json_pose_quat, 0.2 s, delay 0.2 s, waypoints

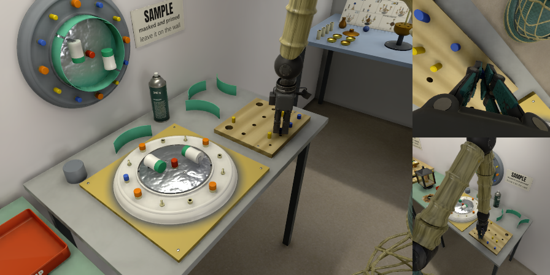R 424 -468 35, 0 0 -100, 10 99 0, 10. Base. Camera 577 494 691, 9 -80 -59, -100 -9 -3
{"arm": {"position": [0.424, -0.468, 0.035], "rotation": [0.003, -0.052, -0.999, -0.002], "gripper": 0.010}, "base": [0.000, 0.000, 0.000]}

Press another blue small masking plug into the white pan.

{"arm": {"position": [0.461, -0.419, 0.089], "gripper": 0.000}}
